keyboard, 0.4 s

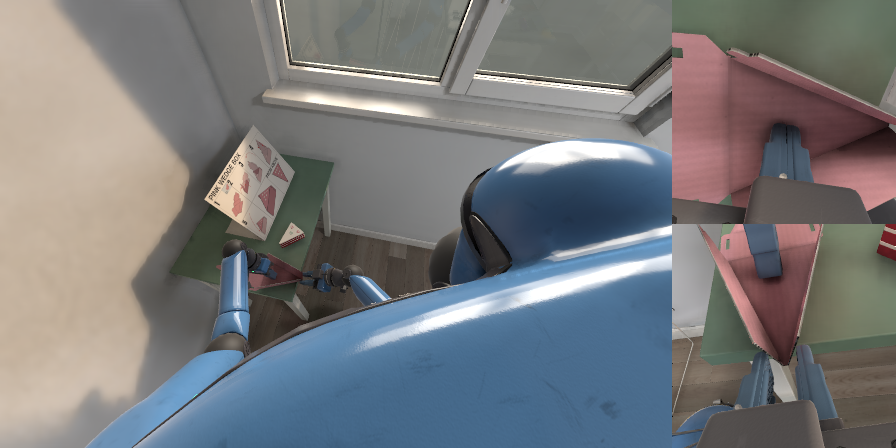R -123 876 260, -80 58 13, 16 0 99, 22. L -255 884 277, 34 94 -7, 92 -34 -21, 0. Base. Camera 899, 0 86 50, 100 0 0

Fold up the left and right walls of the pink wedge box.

R> a1 x1 L> z5
